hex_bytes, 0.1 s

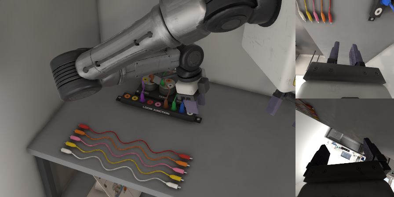R 398 844 863, -48 71 -52, 85 53 -7, 94. L 138 822 894, 21 97 -12, 49 0 87, 31. Base. Camera 1827, 0 66 75, 100 0 0

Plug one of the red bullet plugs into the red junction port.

8008008008008008000008507618DA7EC6A17D0ABC800800800
